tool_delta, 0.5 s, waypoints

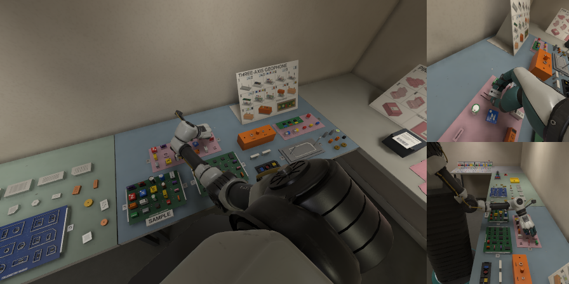R -68 687 590, -17 94 30, 83 -2 55, 16, tips 15 32 124, 23 63 125, 7 62 125, -10 41 58, -22 41 53. Base. Head -41 52. Camera 737, 0 79 62, 100 0 0

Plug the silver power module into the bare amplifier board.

R444498468530503416485t501510497i499496499m500494498r500501498l500501499 B500500500
